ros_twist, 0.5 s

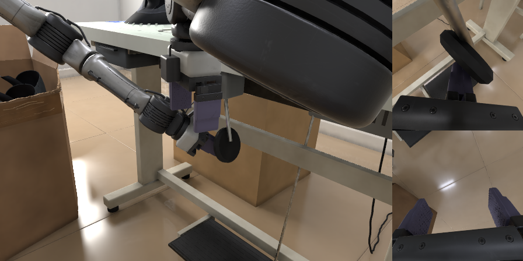R 354 -267 680, 1 1 -100, -32 -95 -2, 94. L 562 -131 498, 67 -50 -55, -69 -69 -22, 0. Camera 28 -629 854, 63 68 -39, 74 -67 2

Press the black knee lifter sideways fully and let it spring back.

right_twist: {linear: {x: 0.000, y: -0.001, z: 0.000}, angular: {x: 0.00, y: 0.00, z: 0.00}}
right_gripper: {position: 0.094}
left_twist: {linear: {x: -0.001, y: 0.098, z: -0.001}, angular: {x: 0.00, y: 0.00, z: 0.00}}
left_gripper: {position: 0.000}
